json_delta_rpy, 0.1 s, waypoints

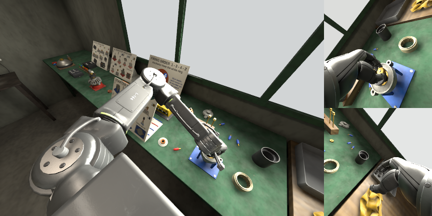R 452 -360 273, -1 0 -100, 99 17 0, 31, tips 13 17 105, 20 61 105, 5 61 105, -9 34 55, -18 32 50. L 442 -8 136, 0 0 -100, -89 45 0, 13, tips 14 -27 104, 20 -53 105, 5 -52 105, -8 -36 47, -18 -35 43. Base. Camera 116 50 660, 55 45 -70, 64 -77 0

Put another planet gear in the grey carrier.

{"right": {"position": {"x": 0.3, "y": -0.3, "z": -0.1}, "thumb": {"thumb_x": 0.0, "thumb_y": 0.2, "thumb_z": 0.0}, "index": {"index_x": 0.9, "index_y": 0.1, "index_z": 0.0}, "middle": {"middle_x": 0.0, "middle_y": 0.9, "middle_z": 0.0}, "ring": {"ring_x": 0.0, "ring_y": 0.0, "ring_z": 0.1}, "little": {"little_x": -0.4, "little_y": 0.0, "little_z": -0.8}}, "left": {"position": {"x": 0.0, "y": 0.1, "z": -0.2}, "grip": 0.30, "thumb": {"thumb_x": -0.3, "thumb_y": 5.2, "thumb_z": 0.2}, "index": {"index_x": 0.3, "index_y": -5.1, "index_z": 0.2}, "middle": {"middle_x": -0.6, "middle_y": -4.7, "middle_z": 0.1}, "ring": {"ring_x": -0.1, "ring_y": 0.3, "ring_z": 0.3}, "little": {"little_x": 0.1, "little_y": 0.0, "little_z": 1.0}}, "base": {"forward": 0.2, "left": 0.6, "turn_left": 0.0}}
